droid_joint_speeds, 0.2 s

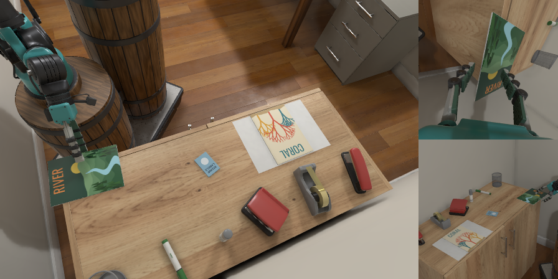R joints -64 -8 153 -20 52 120, 435 270 21, 51 44 -74, 56 49 67, 64. Camera 604 706 782, -44 -10 -89, -37 92 9

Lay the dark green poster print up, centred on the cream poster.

[0.10, 0.46, 0.40, 0.07, -0.03, -0.12, 0.45]
